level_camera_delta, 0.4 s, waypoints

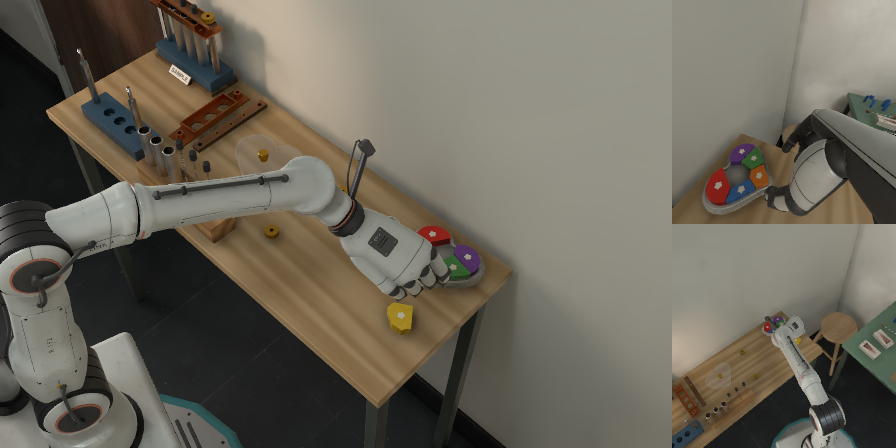R 140 1079 770, 31 90 31, 74 -2 -67, 44, tips 22 21 177, 22 112 179, 9 62 106, -14 57 94, -30 56 85. Base. Camera 1968, -1 78 62, 100 1 0

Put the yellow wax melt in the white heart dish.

R484507475505570488501t500501500i500500500m500500500r500500500l501500499 B500500500
